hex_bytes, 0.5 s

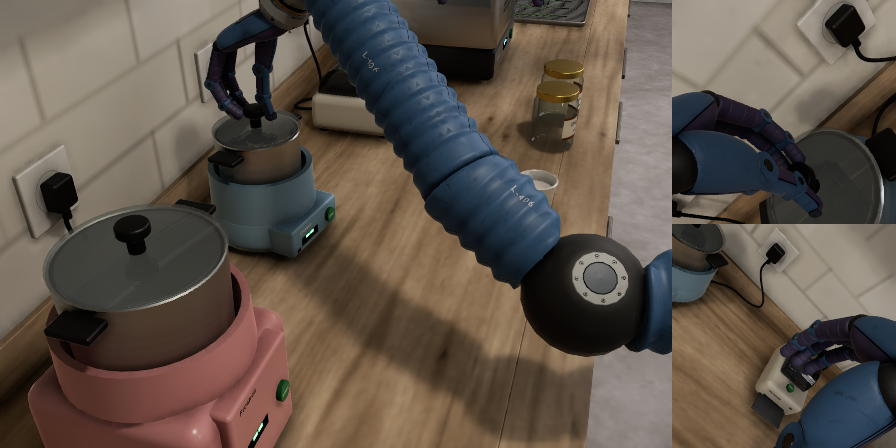R 215 305 1061, 0 100 0, -94 0 35, 116, tips 15 -27 139, 23 111 142, 6 111 142, -11 111 137. L -125 405 921, -3 100 2, 94 4 -35, 27, tips 16 -23 145, 23 -64 142, 6 -65 142, -10 -58 137. Camera 606, -2 55 84, 100 4 0

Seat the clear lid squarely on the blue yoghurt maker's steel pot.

8018008008008008000008008008008008008008008008008008008008037FD849800800800BD67E98E87FF8167598338017978258007E6800
